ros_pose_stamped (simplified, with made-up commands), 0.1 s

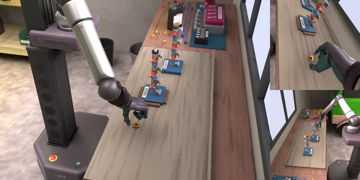R 448 -346 67, 0 0 -100, 63 78 0, 24, tips 16 19 125, 15 74 125, 6 43 75, -10 40 66, -21 39 60. Base. Camera 663 -1207 864, -19 78 -59, 97 24 0
pose: {position: {x: 0.4475, y: -0.3465, z: 0.0675}, orientation: {x: 0.334, y: 0.943, z: -0.001, w: 0.001}}
gripper: {position: 0.0243}
thumb: {thumb_x: 0.0156, thumb_y: 0.0193, thumb_z: 0.1245}
index: {index_x: 0.0151, index_y: 0.0738, index_z: 0.1253}
middle: {middle_x: 0.0064, middle_y: 0.0434, middle_z: 0.0747}
ring: {ring_x: -0.0098, ring_y: 0.0400, ring_z: 0.0662}
little: {little_x: -0.0215, little_y: 0.0392, little_z: 0.0600}
base: {forward: 0.0000, left: 0.0000, turn_left: 0.000}

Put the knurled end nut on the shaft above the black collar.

pose: {position: {x: 0.4538, y: -0.3398, z: 0.0515}, orientation: {x: 0.333, y: 0.943, z: -0.001, w: 0.001}}
gripper: {position: 0.0244}
thumb: {thumb_x: 0.0155, thumb_y: 0.0196, thumb_z: 0.1245}
index: {index_x: 0.0154, index_y: 0.0738, index_z: 0.1252}
middle: {middle_x: 0.0070, middle_y: 0.0435, middle_z: 0.0744}
ring: {ring_x: -0.0092, ring_y: 0.0401, ring_z: 0.0659}
little: {little_x: -0.0211, little_y: 0.0399, little_z: 0.0596}
